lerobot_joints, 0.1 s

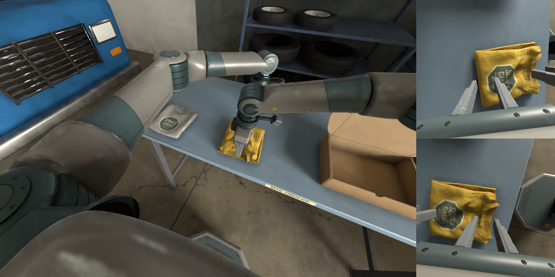R joints 97 6 -105 106 -93 75 6, 516 73 54, 10 1 -99, -99 -6 -10, 42. L joints 87 16 -92 68 96 -92 -35, 686 83 57, -17 -1 -99, -98 -6 17, 46. Torso joints 643. Base. Head 25 50. Camera 126 33 563, 58 27 -77, 42 -91 0
{"right_j1.pos": 97.2, "right_j2.pos": 6.3, "right_j3.pos": -105.1, "right_j4.pos": 105.8, "right_j5.pos": -93.4, "right_j6.pos": 74.9, "right_j7.pos": 6.5, "right_grip.pos": 33, "left_j1.pos": 87.5, "left_j2.pos": 16.4, "left_j3.pos": -92.3, "left_j4.pos": 68.2, "left_j5.pos": 96.5, "left_j6.pos": -91.6, "left_j7.pos": -34.7, "left_grip.pos": 36, "t1.pos": 642.6, "forward.pos": 0.0, "left.pos": 0.0, "turn_left.pos": 0.0, "pan.pos": 25.1, "tilt.pos": 50.1}

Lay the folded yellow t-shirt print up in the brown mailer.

{"right_j1.pos": 96.0, "right_j2.pos": 6.1, "right_j3.pos": -105.9, "right_j4.pos": 105.5, "right_j5.pos": -94.6, "right_j6.pos": 74.3, "right_j7.pos": 6.7, "right_grip.pos": 33, "left_j1.pos": 86.4, "left_j2.pos": 16.2, "left_j3.pos": -92.6, "left_j4.pos": 67.7, "left_j5.pos": 95.7, "left_j6.pos": -90.7, "left_j7.pos": -35.1, "left_grip.pos": 36, "t1.pos": 642.5, "forward.pos": -0.1, "left.pos": 0.0, "turn_left.pos": 0.0, "pan.pos": 25.1, "tilt.pos": 50.1}
